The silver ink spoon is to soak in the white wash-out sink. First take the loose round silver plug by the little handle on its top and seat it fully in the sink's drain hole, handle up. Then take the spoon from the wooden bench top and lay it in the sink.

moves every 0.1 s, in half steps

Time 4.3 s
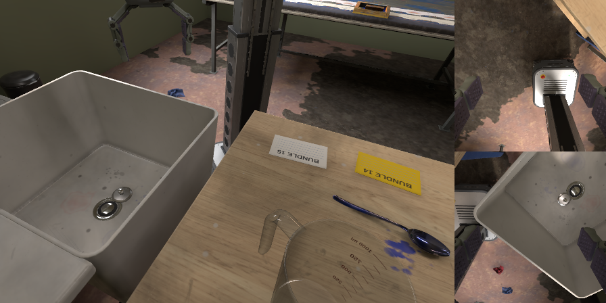C542 R465550369500600500407500464106e428459434 L648539371500600500407500464106e619494447

R498496507500500500464 L501498504
R492506513503502501500
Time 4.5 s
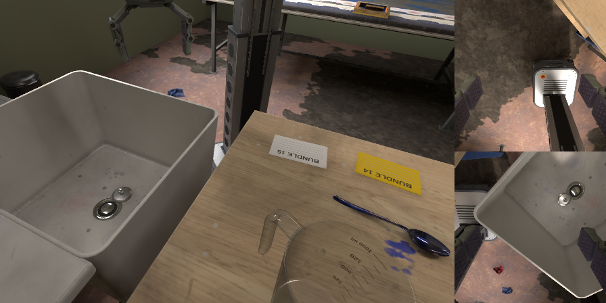C542 R465550369500600500407500464105e428459434 L648539371500600500407500464106e619494447

R483522523505508502500
R467546539510514503500
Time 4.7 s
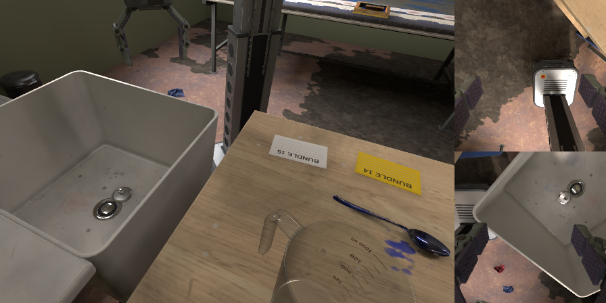C542 R464551370499600501406500466087e428461435 L648539371500600500407500464106e619494447

R454568555512520504500
R443586567517524505500
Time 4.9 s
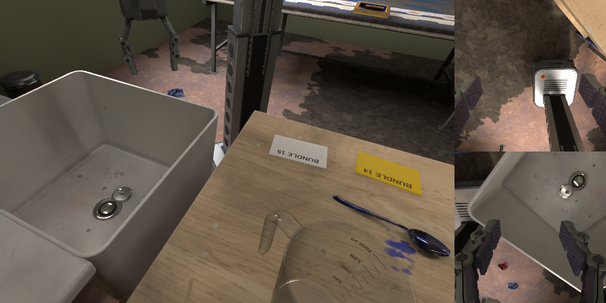C542 R461557374499600505405500470070e428464436 L648539371500600500407500464106e619494447

R436596576517526507500
R433602579519528506500
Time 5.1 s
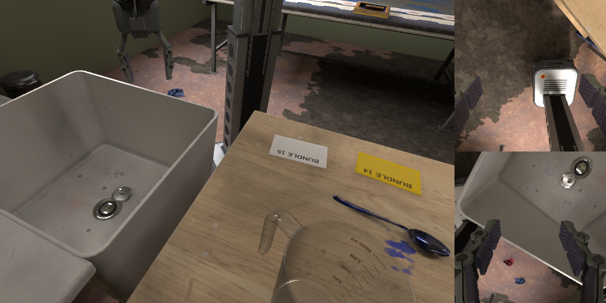C542 R456564379498600510403501477070e428469440 L648538371500600500407500464106e619494447

R432604584520528508500
R434606583519530506500
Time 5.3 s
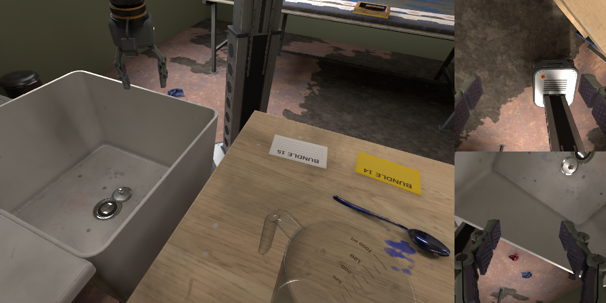C542 R451572385498599515401500484070e428476444 L648538371500600500407500464106e619494447

R434606583518530508500
R434604583518530508500
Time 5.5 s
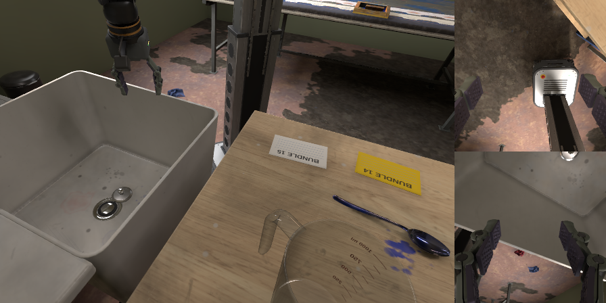C542 R446580390498598520400499492070e430483448 L648538371500600500407500464106e619493447

R436602582518530508500
R440596577516528509500
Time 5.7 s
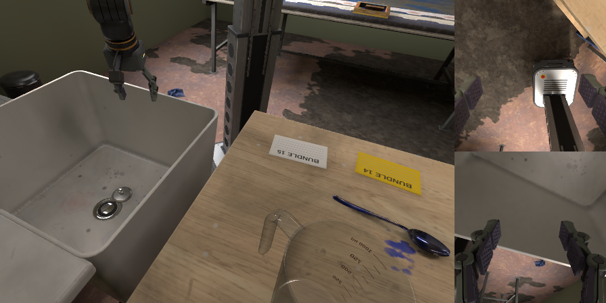C542 R442586395497597523400498498070e432489451 L648538371500600500407500464106e619493447

R447586570515524507500
R456572560511520507500
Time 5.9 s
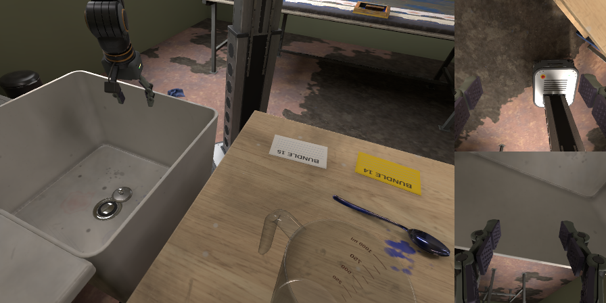C542 R437595401498596529400496506070e435494453 L648538371500600500407500464106e619493447

R466556548508516506500
R476538534506512504500
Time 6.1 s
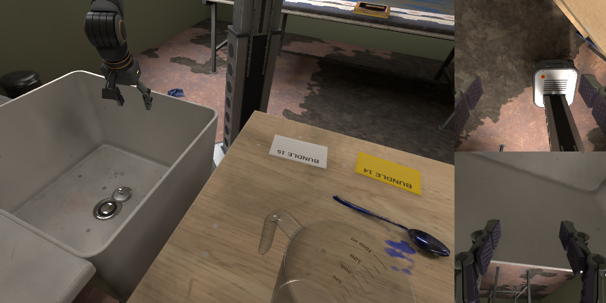C542 R434599405498595531401494510070e438497454 L648538371500600500407500464106e619493446

R487522522
hold
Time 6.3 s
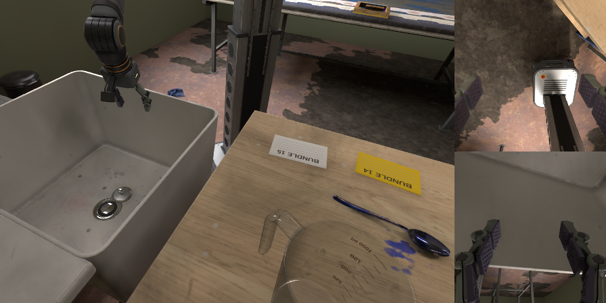C542 R433601406498595532401494512070e439499454 L648538371500600500407500464106e619493446

hold
R501498502
hold
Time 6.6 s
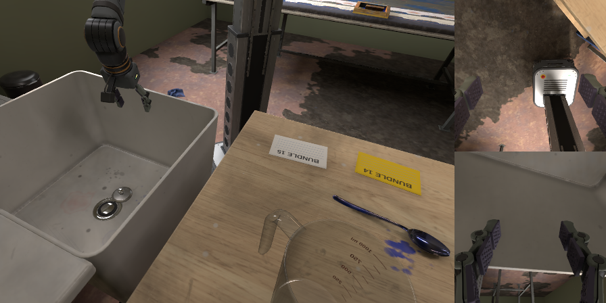C542 R433602407498595532401493512070e439499454 L648539371500600500407500464106e619493446

R501496502500500500474
R493488492496496499500
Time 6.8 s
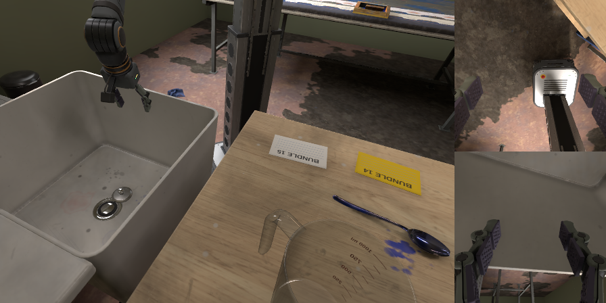C542 R433602407498595532401493512069e439500454 L648539371500600500407500464106e619493446

R484476478489494498500
R467458456482488496500
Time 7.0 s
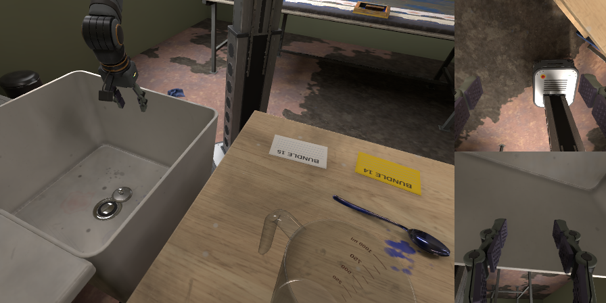C542 R432600405498595530401494511048e438498454 L648539371500600500407500464106e619493446

R452440438473484495500
R440426422468478493500
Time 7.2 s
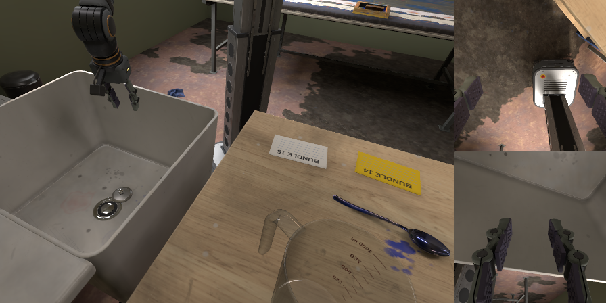C542 R429597401498597525400495508044e435494453 L648539371500600500407500464106e619493446

R435418413463476492500
R439418412463476492500
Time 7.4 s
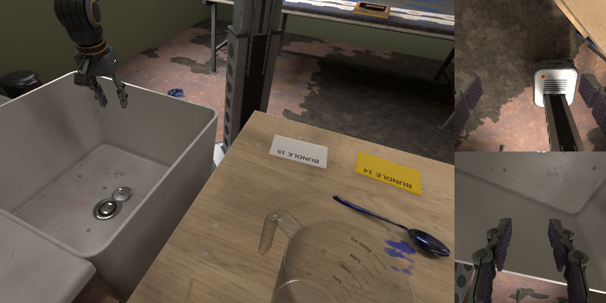C542 R423590393499599514400499501044e431486451 L648538371500600500407500464106e619493446

R445422418466478495500
R453434430471482496500
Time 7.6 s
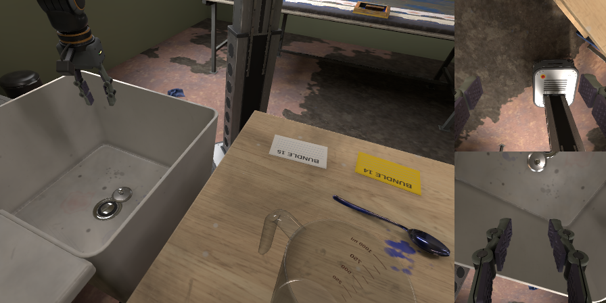C542 R419585387500600505400500495044e428478448 L648538371500600500407500464106e619493446

R463446443478486497500
R473460461485490499500
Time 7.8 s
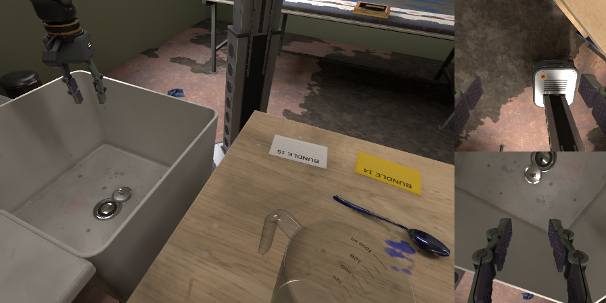C542 R416581382500600500400500492044e427473445 L648539371500600500407500464106e619493446

R486474478489494500500
hold
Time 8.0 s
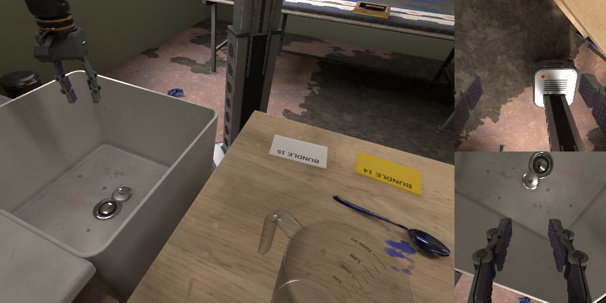C542 R414579380500600497401500490044e426470444 L648539371500600500407500464106e619493447

hold
hold
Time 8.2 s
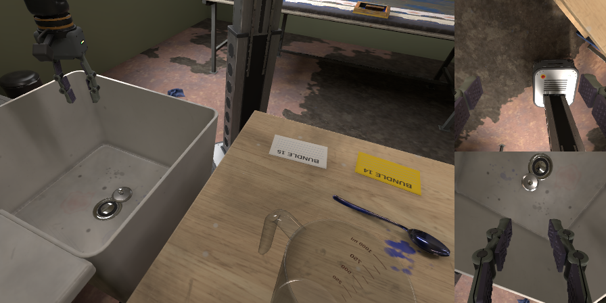C542 R414579380500600496401500490044e426469443 L648539371500600500407500464106e619493447

hold
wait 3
R502500506 L501502504
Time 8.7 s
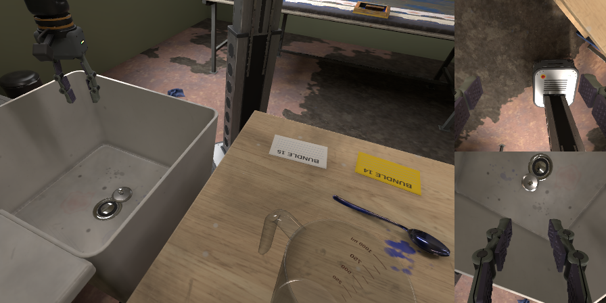C542 R414579380500600496401500490044e426469443 L648539371500600500407500464106e619493447

R502508506e501518502 L501510504e499510498
R500518506e501528502 L501520504e499520498
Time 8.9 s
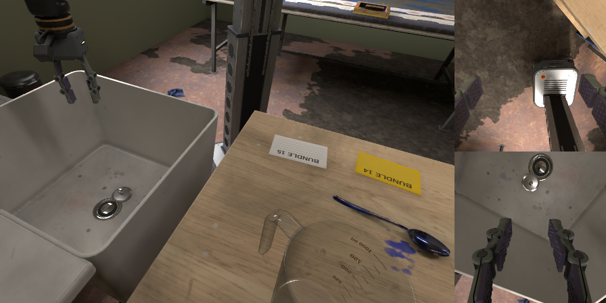C542 R414580380501600496401500490044e426469444 L648539371500600500407500464106e619494447

R499530504e500538500 L499532504e499534498
R501540504e500548500 L501542504e501542497
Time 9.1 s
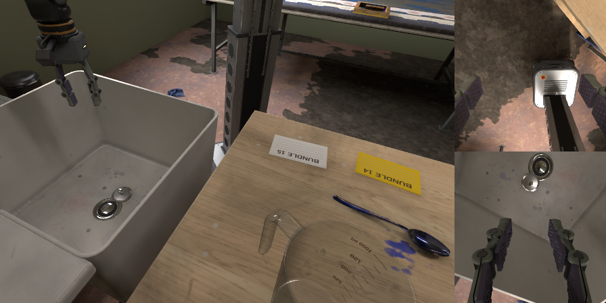C542 R414582380501600496401500490044e426471444 L648542371500600500407500464106e619496447

R501550504e501566504 L501554504e499550498
R501560504e504584511 L501564504e499554498
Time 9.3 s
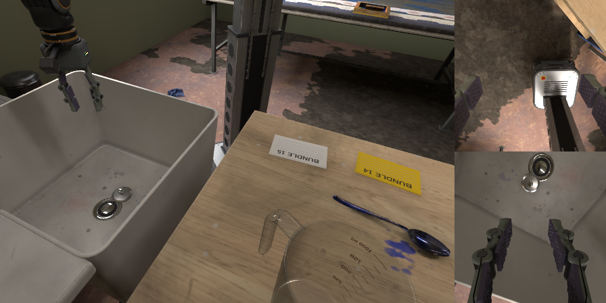C542 R414585380501600496401500490044e426475444 L648545371500600500407500464106e619499447

R501562504e504586511 L501564504e499554498
R501560504e505578507 L501560504e499554498
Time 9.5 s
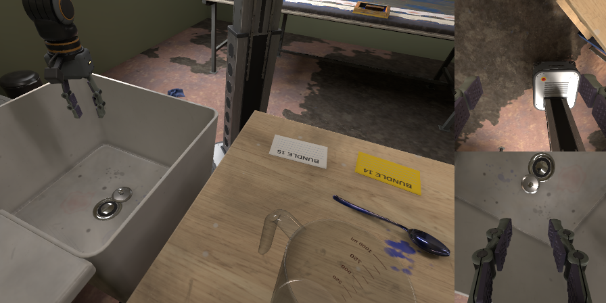C542 R414591380501600497401500490044e427481445 L648551371500600500407500464106e619504447

R501558504e504574505 L501558502e499554498
R501554502e503564501 L501554502e501554497
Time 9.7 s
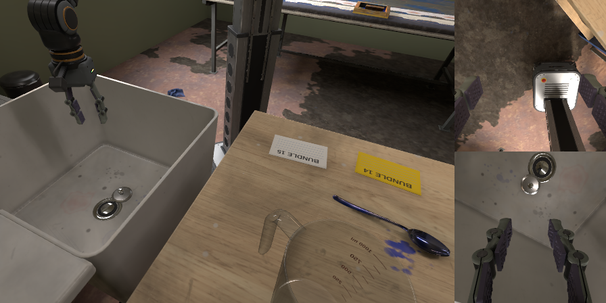C542 R414595380501600497401500490044e427487445 L648554371500600500407500464106e619508447

R501554504e500564500 L501556502e499556498
R501556504e500564500 L501556502e499556498
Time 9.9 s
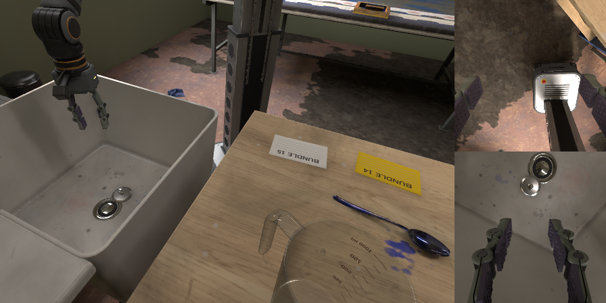C542 R414600380501600496401500490044e427491445 L648560371500600500407500464106e619512447

R501558504e501566502 L501560504e499558498
R501556504e500564500 L501558504e499558498
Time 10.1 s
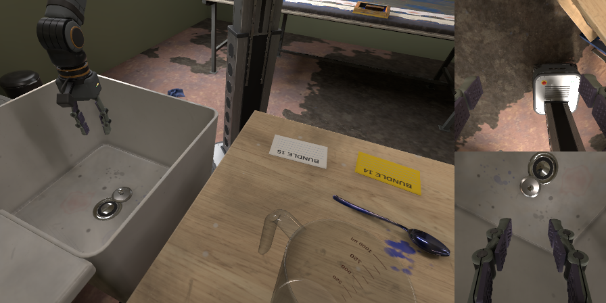C542 R414605380501600496401500490044e427496445 L648564371500600500407500464106e619517447

R501556504e503568501 L501560504e499558498
R501552504e500560500 L501554504e501556497
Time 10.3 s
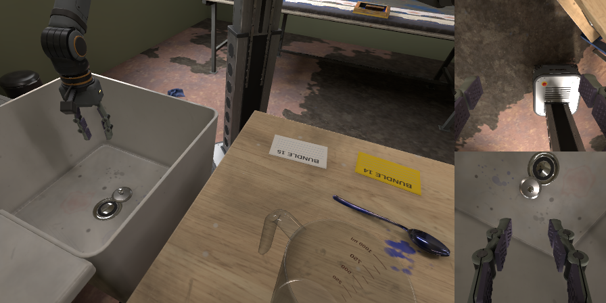C542 R414609380501600496401500490044e427500445 L648569371500600500407500464106e619521447

R501554504e503566501 L501558504e499556498
R501552504e500558500 L501554504e501554497
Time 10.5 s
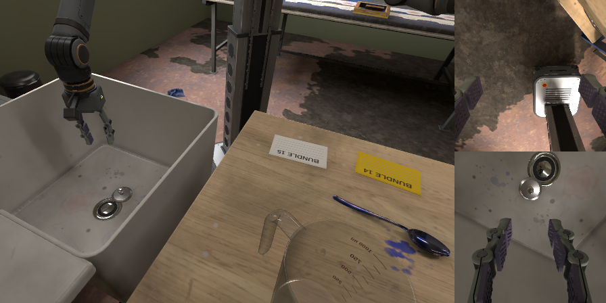C542 R414612380501600496401500490044e427504445 L648572371500600500407500464106e619525447

R501556504e503566501 L501558502e499556498
R501554504e500562500 L501556502e501556497
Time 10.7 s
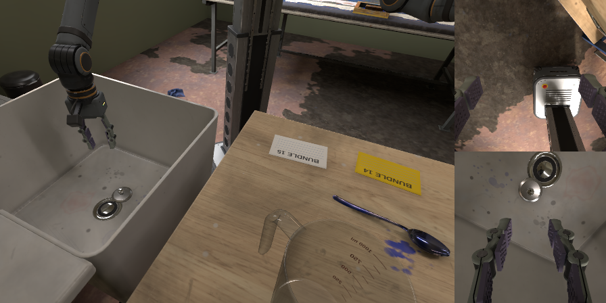C542 R414618380501600496401500490044e427509445 L648577371500600500407500464106e619530447

R501554504e500564500 L501556502e499556498
R501554504e500562500 L499556503e499556498
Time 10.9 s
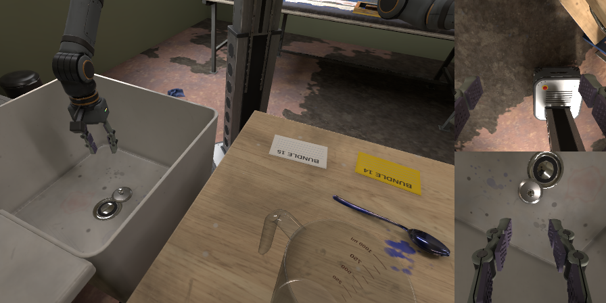C542 R414622380501600496401500490044e427513445 L648582371500600500407500464106e619534447

R501552504e500560500 L499554504e499556498
R501552504e500560500 L499554504e499554498
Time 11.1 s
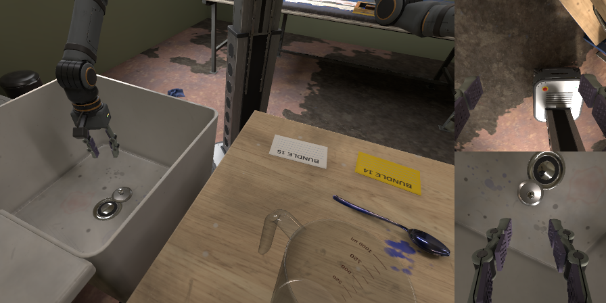C542 R414626380501600496401500490044e427517445 L648586371500600500407500464106e619538447

R501550502e500560500 L501554504e501554497
R501554502e503564501 L501556502e501554497
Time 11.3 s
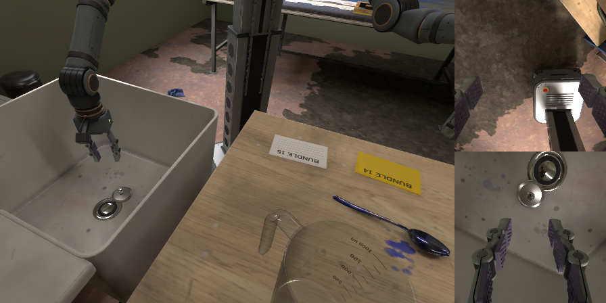C542 R414630380501600496401500490044e427521445 L648590371500600500407500464106e619542447

R501556502e503566501 L501558502e501556497
R501558504e501568502 L501558502e501558497
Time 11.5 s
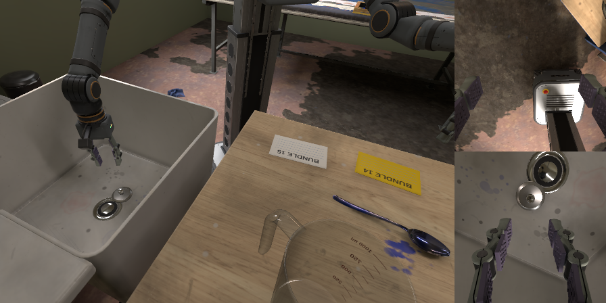C542 R414635380501600496401500490044e427526445 L648594371500600500407500464106e619547447

R501556504e500564500 L501558502e501558497
R501554504e500560500 L501556504e501558497
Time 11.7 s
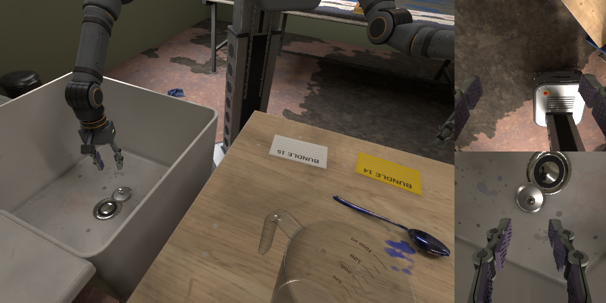C542 R414639380501600496401500490044e427530445 L648599371500600500407500464106e619551447

R501554504e500562500 L501558504e501556497
R499554504e501564502 L501556504e501556497
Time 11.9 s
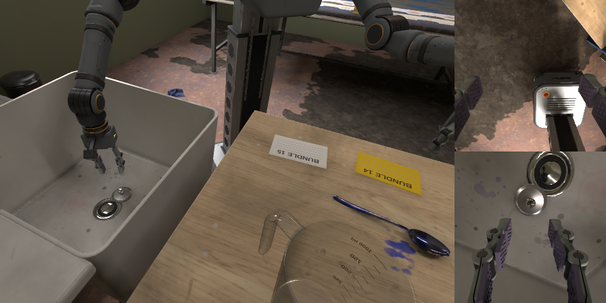C542 R414644380501600496401500490044e427534445 L648603371500600500407500464106e619556447

R499554504e501562502 L501556504e501554497
R499552504e500560500 L501554502e501554497
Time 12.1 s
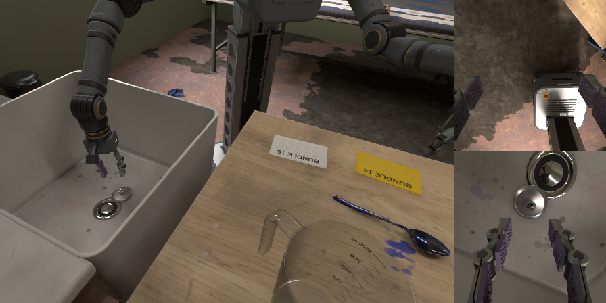C542 R414648380501600496401500490044e427539445 L648607371500600500407500464106e619560447

R501552502e500558500 L501554502e501554497
R501550502e499554496 L501552502e501556497
